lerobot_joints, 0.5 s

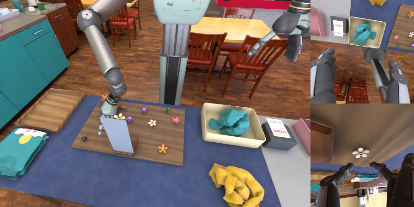R joints 71 35 -108 74 -65 -41 108, 594 -381 68, 28 -49 -83, 90 44 4, 43, tips 0 -31 145, 23 101 131, 0 29 147, -23 100 131. L joints -23 136 23 115 -62 34 -127, 469 355 438, 0 0 -100, 0 -100 0, 126, tips 0 76 145, 23 -74 147, 0 -74 147, -23 -74 147. Torso joints 887. Base. Camera 1045 -38 718, -69 -7 -72, -10 99 0
{"right_j1.pos": 70.6, "right_j2.pos": 35.2, "right_j3.pos": -108.1, "right_j4.pos": 74.5, "right_j5.pos": -65.0, "right_j6.pos": -41.4, "right_j7.pos": 107.8, "right_grip.pos": 34, "right_thumb_x.pos": 0.0, "right_thumb_y.pos": -30.9, "right_thumb_z.pos": 144.9, "right_index_x.pos": 23.0, "right_index_y.pos": 100.7, "right_index_z.pos": 130.9, "right_middle_x.pos": 0.0, "right_middle_y.pos": 29.5, "right_middle_z.pos": 146.6, "right_ring_x.pos": -23.0, "right_ring_y.pos": 100.2, "right_ring_z.pos": 131.3, "left_j1.pos": -23.5, "left_j2.pos": 136.5, "left_j3.pos": 23.1, "left_j4.pos": 114.8, "left_j5.pos": -62.2, "left_j6.pos": 33.6, "left_j7.pos": -127.3, "left_grip.pos": 100, "left_thumb_x.pos": 0.0, "left_thumb_y.pos": 75.8, "left_thumb_z.pos": 144.9, "left_index_x.pos": 23.0, "left_index_y.pos": -74.1, "left_index_z.pos": 146.5, "left_middle_x.pos": 0.0, "left_middle_y.pos": -74.1, "left_middle_z.pos": 146.5, "left_ring_x.pos": -23.0, "left_ring_y.pos": -74.1, "left_ring_z.pos": 146.5, "t1.pos": 886.5, "forward.pos": 0.0, "left.pos": 0.0, "turn_left.pos": 0.0}

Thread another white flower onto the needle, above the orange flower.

{"right_j1.pos": 70.3, "right_j2.pos": 34.8, "right_j3.pos": -108.0, "right_j4.pos": 74.1, "right_j5.pos": -65.4, "right_j6.pos": -41.4, "right_j7.pos": 108.3, "right_grip.pos": 34, "right_thumb_x.pos": 0.0, "right_thumb_y.pos": -30.7, "right_thumb_z.pos": 145.3, "right_index_x.pos": 23.0, "right_index_y.pos": 103.6, "right_index_z.pos": 128.0, "right_middle_x.pos": 0.0, "right_middle_y.pos": 30.2, "right_middle_z.pos": 145.8, "right_ring_x.pos": -23.0, "right_ring_y.pos": 103.4, "right_ring_z.pos": 128.2, "left_j1.pos": -23.5, "left_j2.pos": 136.5, "left_j3.pos": 23.1, "left_j4.pos": 114.8, "left_j5.pos": -62.2, "left_j6.pos": 33.6, "left_j7.pos": -127.3, "left_grip.pos": 100, "left_thumb_x.pos": 0.0, "left_thumb_y.pos": 75.8, "left_thumb_z.pos": 144.9, "left_index_x.pos": 23.0, "left_index_y.pos": -74.1, "left_index_z.pos": 146.5, "left_middle_x.pos": 0.0, "left_middle_y.pos": -74.1, "left_middle_z.pos": 146.5, "left_ring_x.pos": -23.0, "left_ring_y.pos": -74.1, "left_ring_z.pos": 146.5, "t1.pos": 886.5, "forward.pos": 0.0, "left.pos": 0.1, "turn_left.pos": 0.0}
